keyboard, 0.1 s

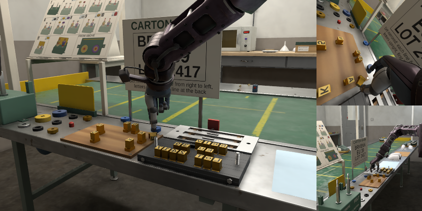R -17 198 612, 1 100 -3, -11 3 99, 22, tips 13 15 104, 13 63 106, 5 37 62, -8 34 55, -18 33 50. Base. Camera 242, 0 24 97, 100 1 0

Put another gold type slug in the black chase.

> f2 i1
